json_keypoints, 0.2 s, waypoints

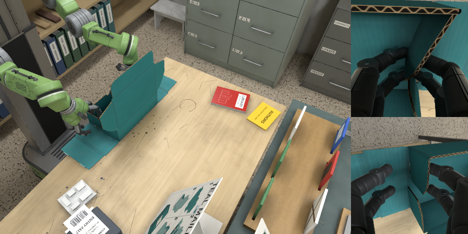R 482 -127 58, 3 38 -93, 6 92 38, 47, tips 19 -31 147, 18 32 147, -18 35 147, -18 -31 147. L 535 112 19, 11 0 -99, 6 100 1, 0, tips 18 5 146, 18 -8 146, -18 -5 145, -18 10 147. Base. Camera 1109 -557 934, -32 55 -77, 85 52 1
{"right": {"points": [479.1, -172.4, 169.5, 480.3, -157.9, 45.7, 484.3, -95.8, 71.2], "thumb": [18.8, -31.3, 146.6], "index": [18.4, 32.0, 146.9], "middle": [-18.4, 34.7, 147.1], "ring": [-18.4, -31.2, 146.6]}, "left": {"points": [521.8, 111.5, 138.5, 535.8, 121.6, 19.3, 534.7, 101.6, 19.2], "thumb": [17.7, 5.1, 145.8], "index": [18.4, -8.1, 145.8], "middle": [-18.4, -4.5, 144.7], "ring": [-18.4, 9.5, 146.6]}, "base": [0.0, 0.0, 0.000]}

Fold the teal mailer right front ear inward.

{"right": {"points": [478.8, -194.9, 191.2, 479.7, -180.1, 67.6, 483.7, -119.2, 92.5], "thumb": [18.8, -31.7, 146.6], "index": [18.4, 30.6, 146.6], "middle": [-18.4, 28.9, 146.2], "ring": [-18.4, -31.4, 146.6]}, "left": {"points": [518.6, 111.5, 126.7, 533.4, 121.2, 7.6, 532.3, 101.3, 7.6], "thumb": [18.2, -8.7, 139.7], "index": [18.4, 12.8, 136.6], "middle": [-18.4, 10.9, 136.9], "ring": [-18.4, -11.4, 136.8]}, "base": [0.0, -0.1, 0.000]}
